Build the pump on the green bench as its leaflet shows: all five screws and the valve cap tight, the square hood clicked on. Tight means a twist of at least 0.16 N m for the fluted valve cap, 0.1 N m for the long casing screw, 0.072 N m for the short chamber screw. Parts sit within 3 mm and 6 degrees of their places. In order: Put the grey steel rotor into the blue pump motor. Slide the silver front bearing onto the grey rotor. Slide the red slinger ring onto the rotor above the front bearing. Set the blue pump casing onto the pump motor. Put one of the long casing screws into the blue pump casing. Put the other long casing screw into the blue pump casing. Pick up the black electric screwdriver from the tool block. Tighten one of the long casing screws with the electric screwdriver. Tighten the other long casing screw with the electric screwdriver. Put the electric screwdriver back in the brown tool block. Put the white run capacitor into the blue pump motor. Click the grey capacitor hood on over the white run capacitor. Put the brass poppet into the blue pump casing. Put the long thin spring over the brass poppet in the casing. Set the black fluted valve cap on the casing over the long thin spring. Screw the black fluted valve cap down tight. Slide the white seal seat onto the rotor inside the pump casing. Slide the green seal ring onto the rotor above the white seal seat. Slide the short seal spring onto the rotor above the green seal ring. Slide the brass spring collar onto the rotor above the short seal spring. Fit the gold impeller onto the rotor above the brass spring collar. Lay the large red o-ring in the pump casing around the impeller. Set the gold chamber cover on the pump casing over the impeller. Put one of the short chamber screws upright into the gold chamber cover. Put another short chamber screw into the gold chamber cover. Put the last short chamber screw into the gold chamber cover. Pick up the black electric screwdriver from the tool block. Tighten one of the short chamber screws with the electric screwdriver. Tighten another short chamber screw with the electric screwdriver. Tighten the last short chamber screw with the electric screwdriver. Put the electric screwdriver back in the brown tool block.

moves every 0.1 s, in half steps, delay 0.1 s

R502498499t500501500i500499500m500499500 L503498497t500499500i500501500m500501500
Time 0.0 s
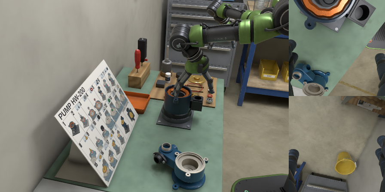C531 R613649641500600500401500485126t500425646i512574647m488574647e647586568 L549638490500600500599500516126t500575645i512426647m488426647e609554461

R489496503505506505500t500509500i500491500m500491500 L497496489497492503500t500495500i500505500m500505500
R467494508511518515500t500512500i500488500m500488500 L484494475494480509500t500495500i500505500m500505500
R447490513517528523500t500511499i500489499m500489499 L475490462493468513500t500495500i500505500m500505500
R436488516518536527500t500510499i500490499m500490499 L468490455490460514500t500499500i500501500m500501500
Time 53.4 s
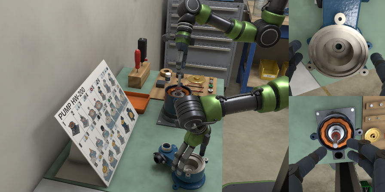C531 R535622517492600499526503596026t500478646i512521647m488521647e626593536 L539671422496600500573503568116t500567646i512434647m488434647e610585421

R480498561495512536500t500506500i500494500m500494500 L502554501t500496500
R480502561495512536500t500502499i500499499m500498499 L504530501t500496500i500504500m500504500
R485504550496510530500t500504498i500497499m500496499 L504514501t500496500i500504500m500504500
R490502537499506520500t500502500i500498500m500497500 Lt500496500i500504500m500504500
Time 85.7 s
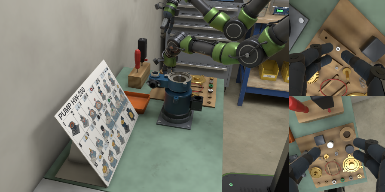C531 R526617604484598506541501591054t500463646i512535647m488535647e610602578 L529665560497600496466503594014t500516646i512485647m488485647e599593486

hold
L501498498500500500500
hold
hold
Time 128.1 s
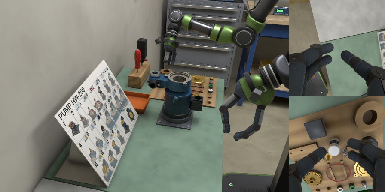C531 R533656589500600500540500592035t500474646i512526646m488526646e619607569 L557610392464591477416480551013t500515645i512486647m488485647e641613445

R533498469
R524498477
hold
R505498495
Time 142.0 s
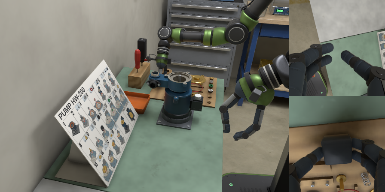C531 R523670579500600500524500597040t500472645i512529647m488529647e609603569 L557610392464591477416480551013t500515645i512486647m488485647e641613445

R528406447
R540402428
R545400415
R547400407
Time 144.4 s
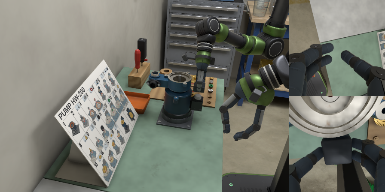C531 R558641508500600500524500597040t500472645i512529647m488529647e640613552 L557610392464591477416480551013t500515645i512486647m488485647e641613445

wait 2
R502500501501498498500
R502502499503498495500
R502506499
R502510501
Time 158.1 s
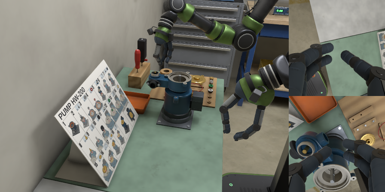C531 R524629540503600502564496576018t500482645i512517646m488518646e611605553 L557610392464591477416480551013t500515645i512486647m488485647e641613445

R555570605499516502500
R556572603499514502500
R553572605499514502500
R556572603499514502500
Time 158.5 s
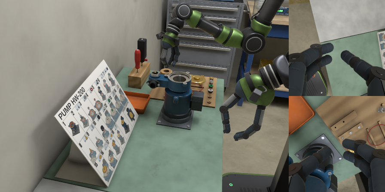C531 R532641558501600501571498571018t500482645i512517646m488518646e625610558 L557610392464591477416480551013t500515645i512486647m488485647e641613445

R553572605499514502500
R556572603499514502500
R554572603499516502500
R553570599499514502500
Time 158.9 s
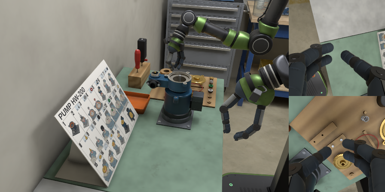C531 R540652573501600500576499565018t500482645i512517646m488518646e635612559 L557610392464591477416480551013t500515645i512486647m488485647e641613445

R551564592499514502500
R539550574499510502500
R530536553500508500500
R517520529
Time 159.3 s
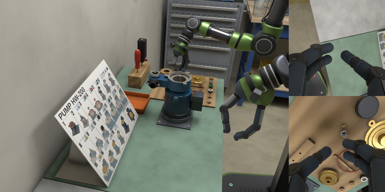C531 R547662587500600499580501560018t500482645i512517646m488518646e639612560 L557610392464591477416480551013t500515645i512486647m488485647e641613445

hold
hold
hold
R500514500
R500530500
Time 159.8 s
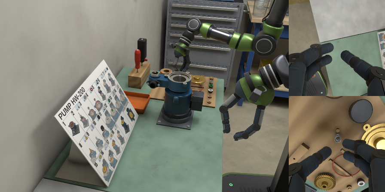C531 R548664588500600500581500559018t500482645i512517646m488518646e639612560 L557610392464591477416480551013t500515645i512486647m488485647e641613445

R502552501
R502562501t500504500i500496500m500496500
R502554501m500495500
R502538501t500504500i500496500
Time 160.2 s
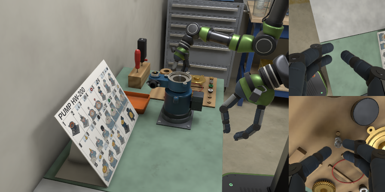C531 R548673588500600500581500559013t500485645i512515646m488515647e639612560 L557610392464591477416480551013t500515645i512486647m488485647e641613445

Rt500504500i500496500m500495500
Rt500504500i500496500m500495500
R502502501t500504500i500495500m500495500
Rt500501500i500499500m500499500
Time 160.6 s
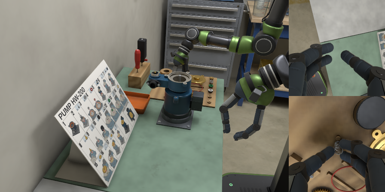C531 R548675588500600500581500559006t500488646i512511647m488511647e639612560 L557610392464591477416480551013t500515645i512486647m488485647e641613445

Rt500503499i500498499m500498499
Rt500503498i500499499
hold
Rm500499499
R502494501
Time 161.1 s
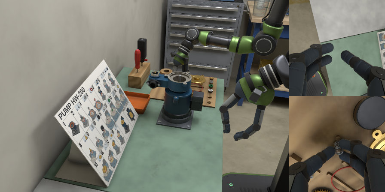C531 R548676588500600500581500559005t500489645i512512647m488510647e639612560 L557610392464591477416480551013t500515645i512486647m488485647e641613445

R502486501
R501468498
R501448496
R494430484
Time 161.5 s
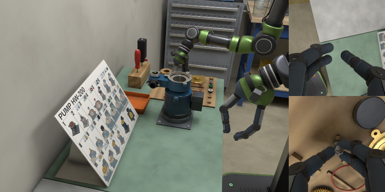C531 R548671588500600500581500559005t500489645i512512647m488511646e639612560 L557610392464591477416480551013t500515645i512486647m488485647e641613445

R484420465
R470416441
R457416419
R451418404
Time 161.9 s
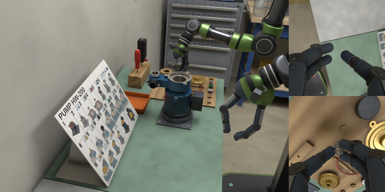C531 R543658580500600500581500559005t500489645i512512647m488511646e638612559 L557610392464591477416480551013t500515645i512486647m488485647e641613445

R446420397
R445420393
R445420393
R447420393
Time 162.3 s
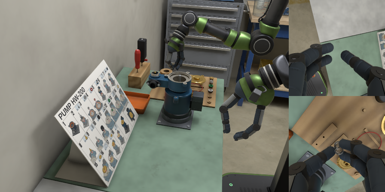C531 R534644562500600500581500559005t500489645i512512647m488511646e630611558 L557610392465591477416480551013t500515645i512486647m488485647e641613445

R447420393
R445420393
R445420393t500501500i500497499
R445424393
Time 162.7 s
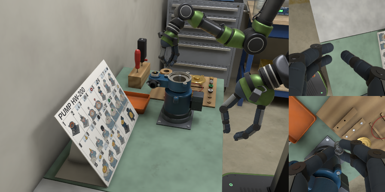C531 R524631544500600500581500559005t500489645i512512647m488511646e618608555 L557610392465591477416480551013t500515645i512486647m488485647e641613445

R443430392
R447448395
R451470402
R462492422
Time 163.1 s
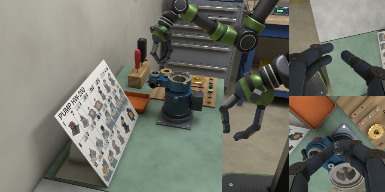C531 R516622528500600500581499559006t500488645i512511646m488511646e606603548 L557610392465591477416480551013t500515645i512486647m488485647e641613445

R476508450
R488512474
hold
hold
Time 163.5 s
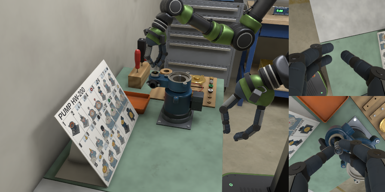C531 R511623519500600500581500559006t500488645i512511646m488511646e603601546 L557610392464591477416480551013t500515645i512486647m488485647e641613445

R502500501499500502500
hold
hold
hold
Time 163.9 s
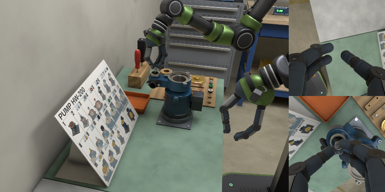C531 R511623519500600500581500559006t500488645i512511646m488511646e604601546 L557610392464591477416480551013t500515645i512486647m488485647e641613445

R502500501504500501500
R502502499508500500500
R502506499508500500500
R504510499
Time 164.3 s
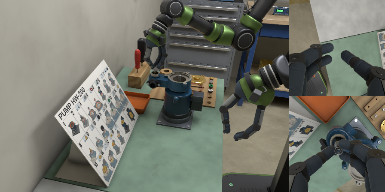C531 R511624519500600504581498559006t500488645i512511646m488511646e603601545 L557610392464591477416480551013t500515645i512486647m488485647e641613445

R504512501
R504514501
R501514502
R501514502
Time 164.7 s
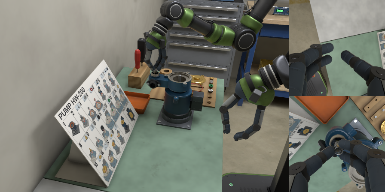C531 R511627519500600504581498559006t500488645i512511646m488511646e604601545 L557610392464591477416480551013t500515645i512486647m488485647e641613445

R501512502i500498499m500499500
R502508501t500501500i500499500
R502504501t500499500i500501500m500501500
Rt500498500i500502500m500502500
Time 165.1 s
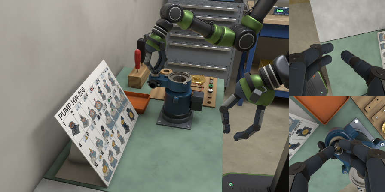C531 R511628519500600504581498559006t500488646i512512647m488511647e605602545 L557610392464591477416480551013t500515645i512486647m488485647e641613445

Rt500497500i500503500m500504500
Rt500497500i500503500
hold
Rt500498500
